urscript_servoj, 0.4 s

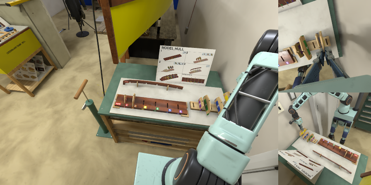R joints 27 53 -17 72 16 57 -47, 524 -366 167, 0 0 -100, 1 -100 0, 5. Torso joints 424. Base. Head 9 52. Camera -5 146 774, 61 10 -78, 15 -99 0
servoj([0.4668, 0.9244, -0.2967, 1.2603, 0.2833, 0.9922, -0.8117])
rq_move(246)
set_torso([0.424])
set_base([0.000, 0.000, 0.0000])
set_head([0.1538, 0.8995])

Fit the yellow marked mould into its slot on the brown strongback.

servoj([0.3240, 0.7473, -0.3036, 1.4859, 0.2510, 0.9485, -0.7047])
rq_move(255)
set_torso([0.422])
set_base([0.000, 0.000, -0.0001])
set_head([0.1539, 0.8979])
